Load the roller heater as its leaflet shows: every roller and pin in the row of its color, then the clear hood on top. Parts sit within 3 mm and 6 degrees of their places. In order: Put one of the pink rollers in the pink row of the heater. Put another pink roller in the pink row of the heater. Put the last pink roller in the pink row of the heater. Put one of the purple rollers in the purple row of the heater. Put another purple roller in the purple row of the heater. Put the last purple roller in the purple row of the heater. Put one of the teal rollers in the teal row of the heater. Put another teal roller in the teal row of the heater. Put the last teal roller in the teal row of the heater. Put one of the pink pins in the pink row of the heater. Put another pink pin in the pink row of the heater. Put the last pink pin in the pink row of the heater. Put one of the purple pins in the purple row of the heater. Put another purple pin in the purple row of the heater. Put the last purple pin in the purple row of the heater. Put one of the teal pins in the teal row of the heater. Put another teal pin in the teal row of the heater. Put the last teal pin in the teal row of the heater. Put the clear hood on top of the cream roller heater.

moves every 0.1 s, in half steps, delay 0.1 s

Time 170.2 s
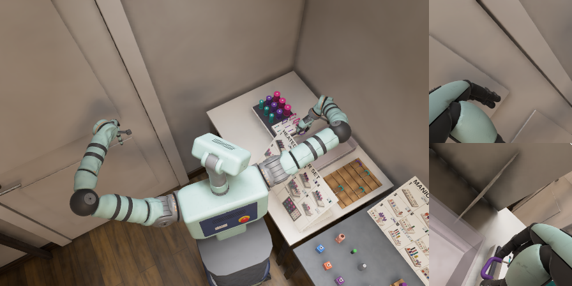C560 R588872472501600498408501462019t512518604i513561605m505537558e604791423 L372800438500600500532500405081t513510603i518411604m503410605e373751342

R559476432493454481500
R562486433490450480500i501495500m500500499
R563494432489448479500t501506499i501494499m500500498
R563498432491448478500i501493499
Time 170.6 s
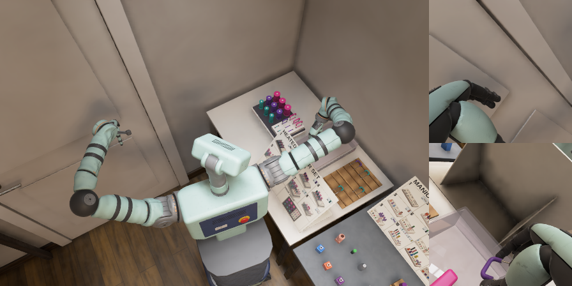C560 R602869458517598496428510431019t512518604i513561605m506537557e605784419 L372800438500600500532500405081t513510603i518411604m503410605e373751342

R562498430492448479500t501507499m500500498
R562502430492448479500
R562506430492450479500m500501498
R562510430492450479500
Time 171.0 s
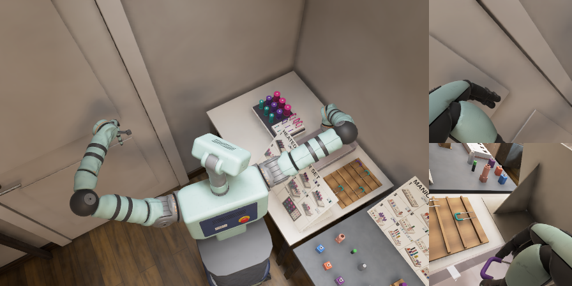C560 R616870443533595500461514409019t513518604i513561605m506537555e604777414 L372800438500600500532500405081t513510603i518411604m503410605e373751342

R562516430491448478500
R557524433491448478500
R553532438492452479500
R543532452494460483500
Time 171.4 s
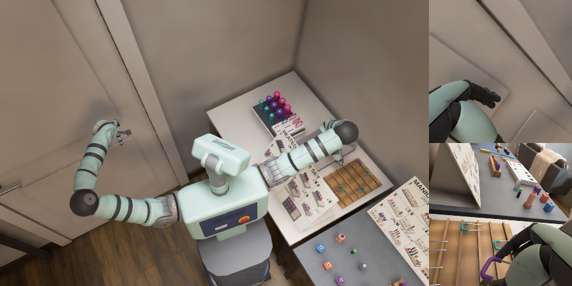C560 R630876430545589509499511401019t513518604i513561605m506538554e603774413 L372800438500600500532500405081t513510603i518411604m503410605e373751342

R530528465497468488500
R526528470496474490500
R524528471495476489500
R522526472497474488500
